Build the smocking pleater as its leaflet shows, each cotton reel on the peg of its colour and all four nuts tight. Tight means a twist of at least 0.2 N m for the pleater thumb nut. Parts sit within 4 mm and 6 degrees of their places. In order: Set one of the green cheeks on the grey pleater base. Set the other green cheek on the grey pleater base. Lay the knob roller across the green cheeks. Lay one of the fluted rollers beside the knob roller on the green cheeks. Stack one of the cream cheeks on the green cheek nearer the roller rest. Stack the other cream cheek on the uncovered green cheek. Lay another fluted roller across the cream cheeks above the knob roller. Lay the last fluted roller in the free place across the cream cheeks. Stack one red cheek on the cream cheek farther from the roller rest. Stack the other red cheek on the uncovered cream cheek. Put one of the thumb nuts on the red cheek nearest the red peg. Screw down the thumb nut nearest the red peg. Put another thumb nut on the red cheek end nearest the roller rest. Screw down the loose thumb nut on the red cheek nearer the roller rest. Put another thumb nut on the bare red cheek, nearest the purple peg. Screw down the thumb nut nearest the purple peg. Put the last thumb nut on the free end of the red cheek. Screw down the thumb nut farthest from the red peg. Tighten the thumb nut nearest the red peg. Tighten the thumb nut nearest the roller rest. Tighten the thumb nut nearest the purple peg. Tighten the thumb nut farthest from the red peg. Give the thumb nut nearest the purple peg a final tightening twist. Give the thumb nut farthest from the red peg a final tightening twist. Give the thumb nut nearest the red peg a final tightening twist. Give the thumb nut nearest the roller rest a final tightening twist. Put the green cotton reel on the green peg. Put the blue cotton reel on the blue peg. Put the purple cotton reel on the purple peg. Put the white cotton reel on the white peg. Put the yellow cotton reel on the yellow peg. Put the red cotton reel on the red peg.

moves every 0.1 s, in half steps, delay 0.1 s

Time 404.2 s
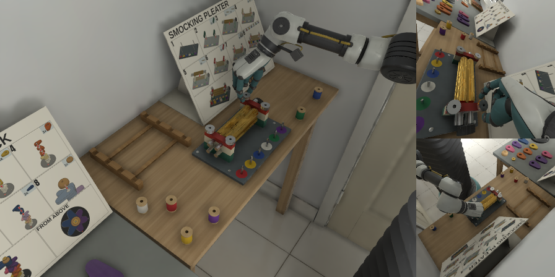C545 R533671467500600500408500460010t500528624i530562625m507545569r490542562l478540555e620616435

Rt511514498i493486496
Rt511514498i492486496
Rt513509499i494489496
Ri493489496
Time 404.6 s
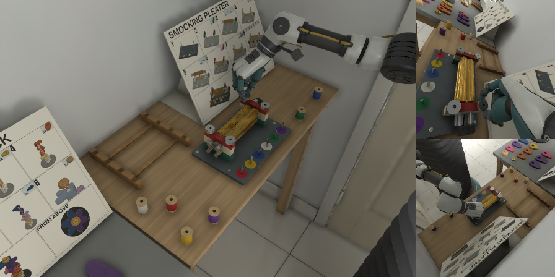C545 R533671467500600500408500460003t502534624i528558625m507545569r490542562l478540555e620616435

Rt513509498
Rt513511497i493488495
Rt513513496i494488494
Rt512514495i494487494
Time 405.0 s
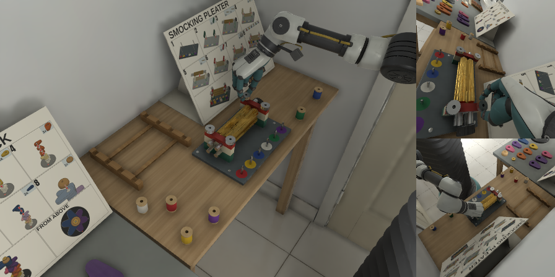C545 R532671467500600500408500460008t507530625i524561626m507545569r490542562l478540555e620616435

Rt511515495i495486494
Rt510516495
Ri499485495
Rt501498499i499502500
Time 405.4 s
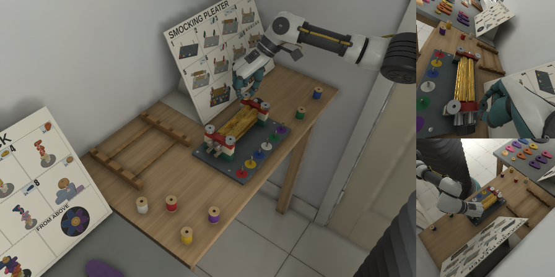C545 R533671468500600500408500460011t515528624i516563625m507545569r490542562l478540555e620616435

Rt500495499i500505500
Rt498496500i502504500
Rt493498500i507502500
Rt487503500i512497500
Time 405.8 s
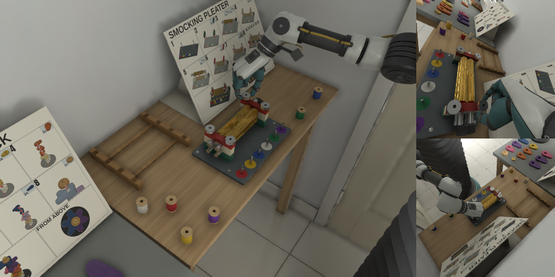C545 R533671467500600500408500460018t515523624i517567625m507545569r490542562l478540555e620616435

Rt485507500i513494500
Rt490508500i509492500
Rt499510500i501491499
Rt508513499i495487497
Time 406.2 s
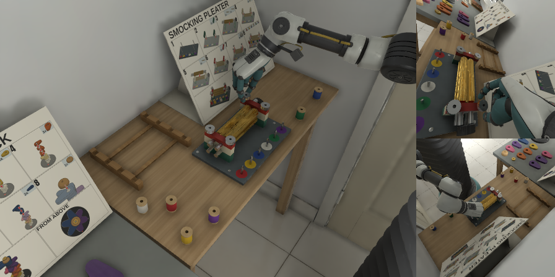C545 R533671467500600500408500460008t499530624i531561626m507545569r490542562l478540555e620616435

Rt512514498i492485495
Rt513509499i493488496
hold
Rt513509498i493489495
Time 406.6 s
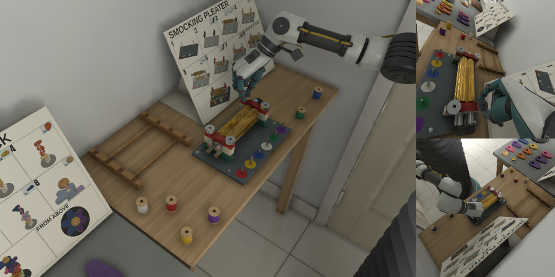C545 R533671467500600500408500460004t503533624i528558626m507545569r490542562l478540555e620616435

Rt513511497
Rt513512496i493488494
Rt513513495i494487494
Rt512514495i494486494
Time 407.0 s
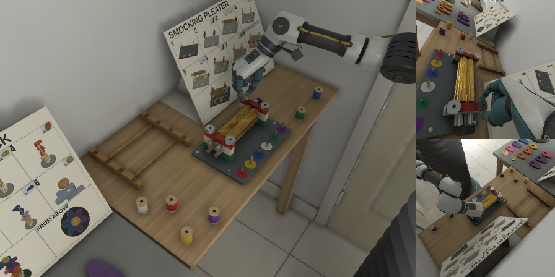C545 R532671467500600500408500460009t508529625i523562626m507545569r490542562l478540555e620616435

R503496497
Rt508516495i498485495
Rt502499500i498501500
Rt501496500i499504500
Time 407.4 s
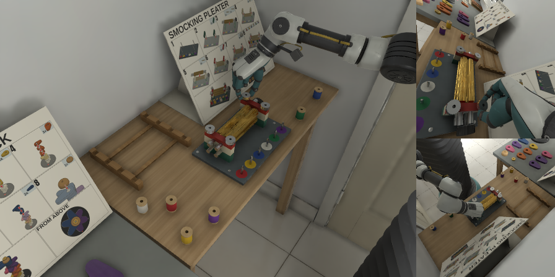C545 R533672468500600500408500460012t515527624i516563625m507545569r490542562l478540555e620616435

Ri500505500
Rt495498500i504503500
Rt489501500i510499500
Rt485505500i514495500
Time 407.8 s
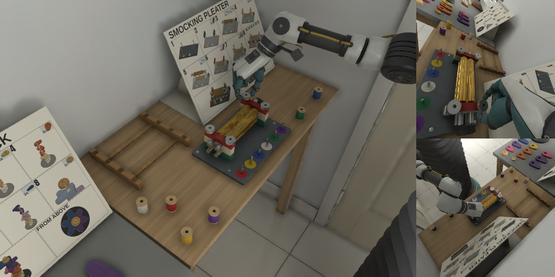C545 R533671467500600500408500460018t513524624i518568626m507545569r490542562l478540555e620616435

Rt487507499i512493499
Rt496509499i505492499
Rt505512499i497488498
Rt511514498i492485496
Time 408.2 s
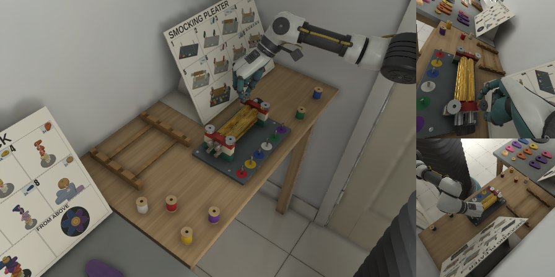C545 R533671467500600500408500460005t500532624i531559625m507545569r490542562l478540555e620616435

Rt513509499
Ri493489496
Rt512509498
Rt512510498i493488495
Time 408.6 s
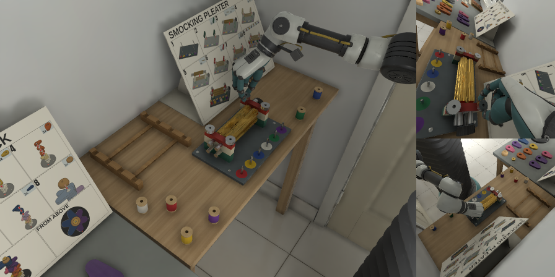C545 R532671467500600500408500460005t504532624i528559626m507545569r490542562l478540555e620616435

Rt512512497
Rt513513496i493488494
Rt512514495i494487494
Rt512515495i495486494
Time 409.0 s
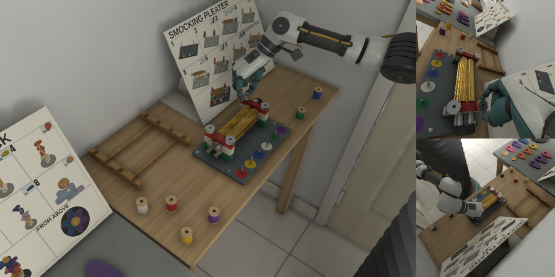C545 R533671467500600500408500460010t509529624i522562626m507545569r490542562l478540555e620616435

Ri497485495
Rt503500500i497500500
Rt501497500i499503500
Rt500495500i500504500
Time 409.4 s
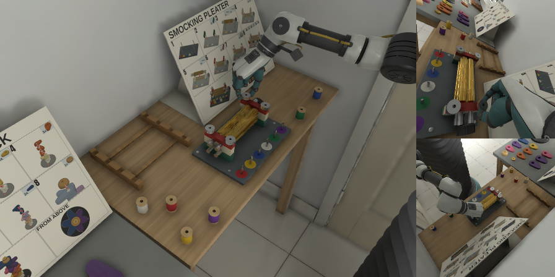C545 R533671468500600500408500460013t515527625i515564626m507545569r490542562l478540555e620616435

Rt497497499i502503499
Rt492499500i508501500
Rt487504500i513497500
Rt486507500i514493500
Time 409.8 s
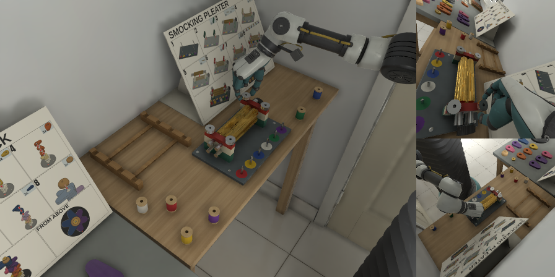C545 R533671467500600500408500460018t510523624i521567625m507545569r490542562l478540555e620616435

Rt492508499i508492499
Rt501511499i500490498
Rt509514499i493486497
Rt511514498i491485496
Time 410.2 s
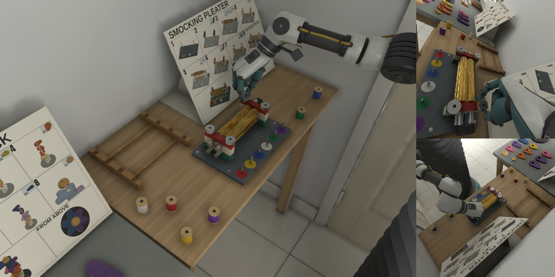C545 R533671467500600500408500460003t501533624i530558625m507545569r490542562l478540555e620616435

Rt513509499i493489496
hold
R501498499t513510498i494489495
Rt512511497i493488495
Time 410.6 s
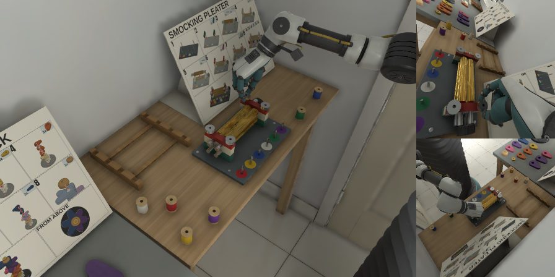C545 R533671467500600500408500460005t504532625i528559626m507545569r490542562l478540555e620616435

Rt513512496i493488494
Rt512514495i494487494
Rt511515495i495486495
Rt510516495
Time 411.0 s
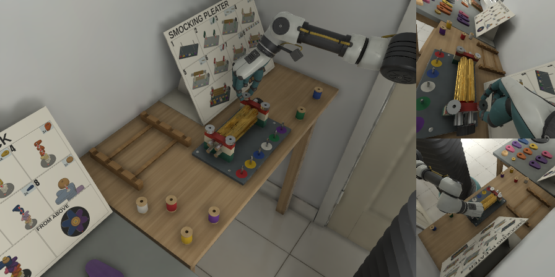C545 R533672467500600500408500460010t511528624i520563625m507545569r490542562l478540555e619616435

hold
Rt501498499i498501499
Rt500495499i499504499
Rt499496500i500504500
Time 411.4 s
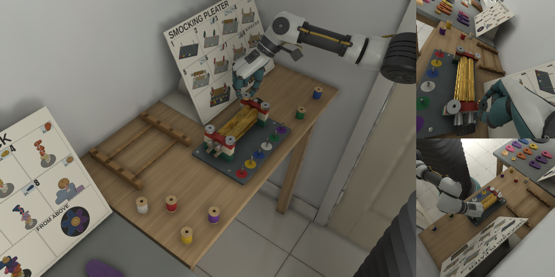C545 R533672468500600500408500460013t515526624i516564625m507545569r490542562l478540555e620616435

Rt494498500i505502500
Rt488502500i511498500
Rt485506500i514494500
Rt489508500i511493500
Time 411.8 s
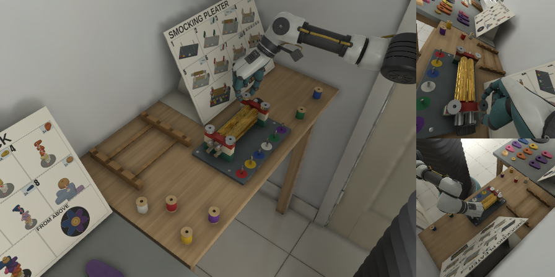C545 R533672467500600500408500460016t507524624i524566625m507545569r490542562l478540555e620616435

Rt497509500i503492499
Rt506513499i495488497
Rt511515498i492485496
Rt513509499i493488496
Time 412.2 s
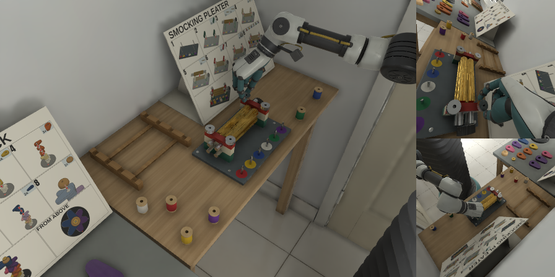C545 R533672467500600500408500460003t501534624i529558625m507545569r490542562l478540555e620616435

hold
Rt513509498i493489495
Rt513511497
Rt513512496i493488494
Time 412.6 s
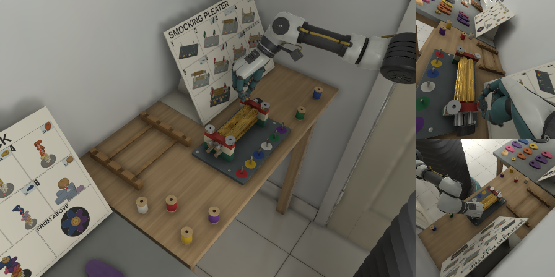C545 R532672467500600500408500460006t505531625i526560626m507545569r490542562l478540555e619616435

Ri494487494
Rt512514495i495486494
Ri496485495
Rt509516495
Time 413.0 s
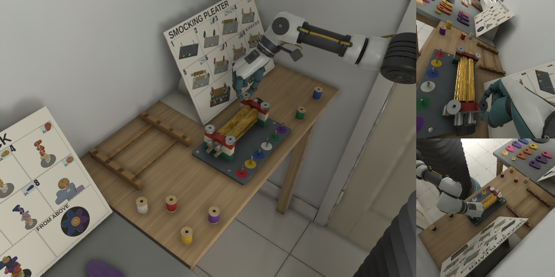C545 R532672468500600500408500460011t512528624i520563625m507545569r490542562l478540555e620616435

Rt503500500i497501500
Rt501497500i499504500
Rt500496499i500504499
Rt497497499i503503499
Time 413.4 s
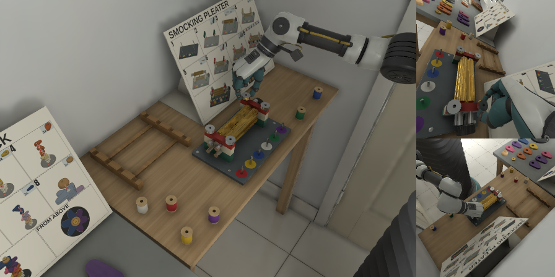C545 R533672467500600500408500460015t515525624i515566626m507545569r490542562l478540555e620616435

Rt491500500i509500500
Rt486504500i513496500
Rt486507500i513493500
Rt493508500i506492500
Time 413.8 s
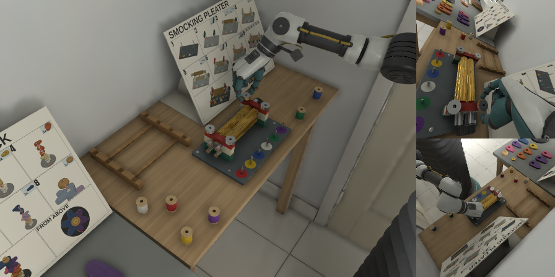C545 R533672467500600500408500460014t504526624i527565625m507545569r490542562l478540555e620616435

Rt503511499i498489498
Rt510514498i492486496
Rt511514498i492485495
Rt513509499i494489496
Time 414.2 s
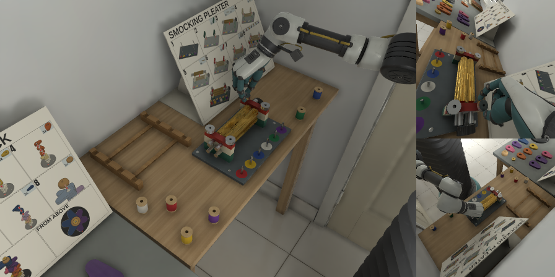C545 R533672467500600500408500460003t501534624i529558625m507545569r490542562l478540555e620616435

Ri494489496
Rt514509498
Rt513511497i493488495
Rt513512496i493487494
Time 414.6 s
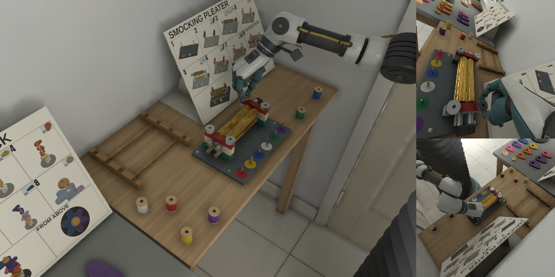C545 R532672467500600500408500460007t505531624i526560626m507545569r490542562l478540555e619616435

Rt513514495
Rt512515495i496486494
Ri497485495
Rt508516495
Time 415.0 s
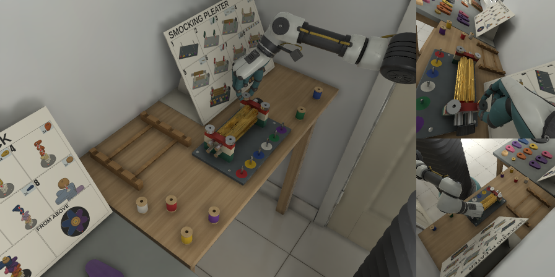C545 R532672468500600500408500460011t513528624i518563626m507545569r490542562l478540555e620616435

Rt502498500i498502500
Rt500495500i500505500
Rt498495500i502504500
Rt493498500i507501500
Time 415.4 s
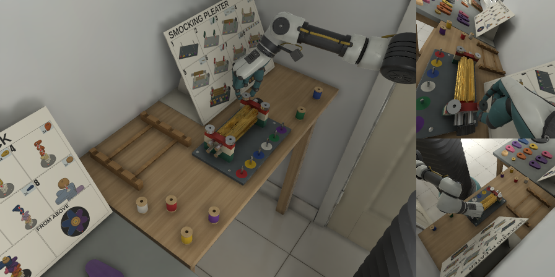C545 R533672467500600500408500460016t516525624i515566626m507545569r490542562l478540555e620616435

Rt487503500i512497500
Rt485507500i513494500
Rt490508499i509493499
Rt499510499i501491498
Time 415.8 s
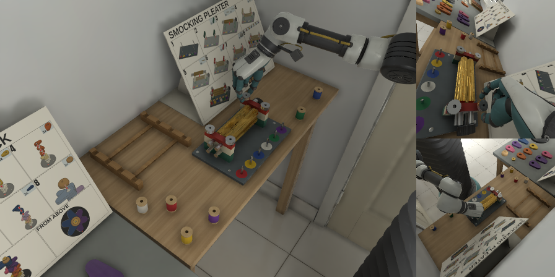C545 R533672467500600500408500460012t501527624i529563626m507545569r490542562l478540555e620616435

Rt508513499i495487497
Rt511514498i492485496
Rt513509499i493488496
hold
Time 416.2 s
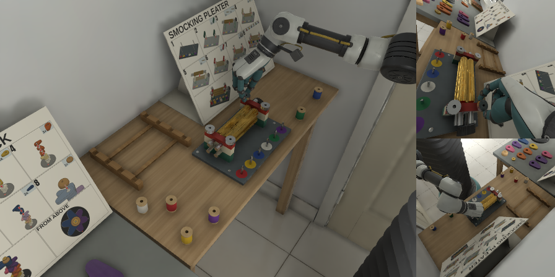C545 R533672467500600500408500460002t501534624i529558626m507545569r490542562l478540555e620616435

Rt513509498i494489495
Rt513511497i494488495
Rt513512496i493488494
Ri493487494
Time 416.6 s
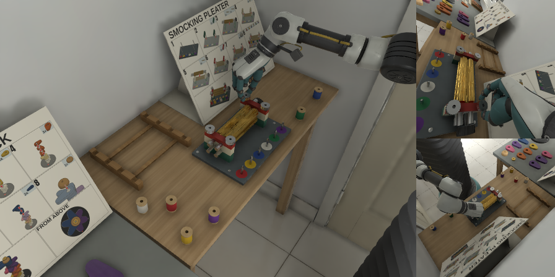C545 R532672467500600500408500460007t506530624i526560626m507545569r490542562l478540555e619616435

Rt512514495i494486494
Ri496485495
Rt509516495
Rt502499500i498501500
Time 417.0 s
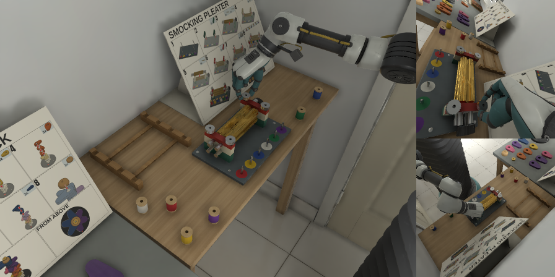C545 R532672468500600500408500460012t514527624i516563625m507545569r490542562l478540555e620616435

Rt500496500i499504500
Rt499496500i500505500
Rt495498500i504503500
Rt489501500i510499500
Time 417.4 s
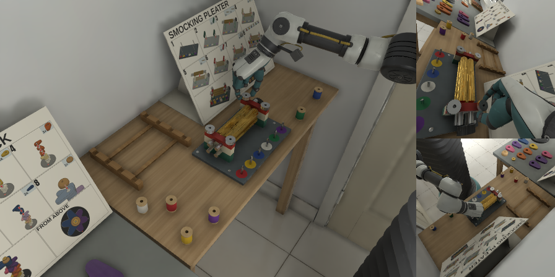C545 R533672467500600500408500460017t515524624i515567626m507545569r490542562l478540555e620616435

Rt486505500i514495500
Rt487507499i512493499
Rt495509499i505492499
Rt505512499i497488498
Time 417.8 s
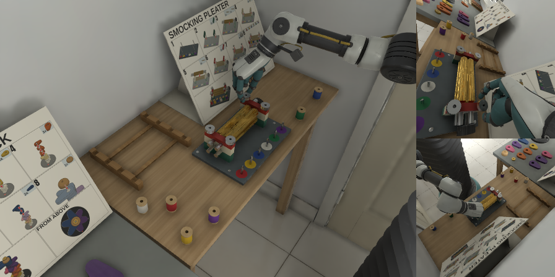C545 R533672467500600500408500460010t499529624i531562625m507545569r490542562l478540555e620616435

Rt511514498i492485496
Rt513509499i493488496
hold
Rt513509498i494489495
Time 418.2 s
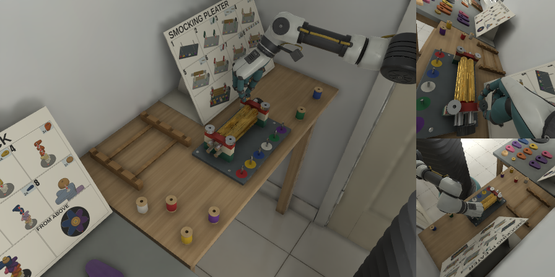C545 R533672467500600500408500460004t503533624i528558626m507545569r490542562l478540555e620616435

Rt512510498i493489495
Rt513511497
Rt513513496i494487494
Rt512514495i495486494
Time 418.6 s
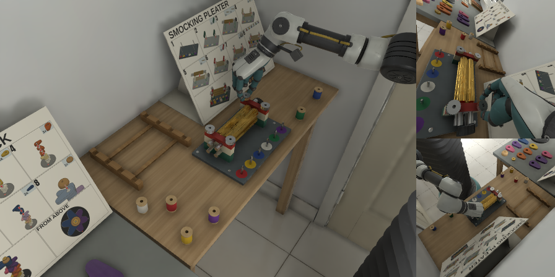C545 R532672467500600500408500460009t507529624i524561626m507545569r490542562l478540555e619616435

Rt511515495i495486494
Ri497485495
Rt503500500i497500500
Rt501497500i499503500
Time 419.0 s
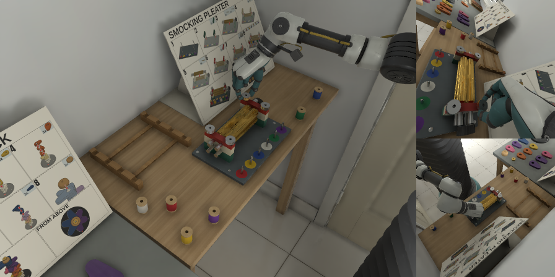C545 R533672468500600500408500460012t515528624i516563625m507545569r490542562l478540555e620616435

Rt500495500i499504500
Rt498497499i502503499
Rt492499500i507501500
Rt487504500i513497500
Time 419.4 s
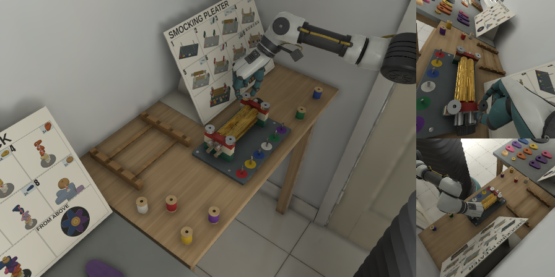C545 R533672467500600500408500460018t514523624i517567625m507545569r490542562l478540555e620616435

Rt486507500i514493500
Rt492509500i508492500
Rt501511499i499490498
Rt509514498i493486496
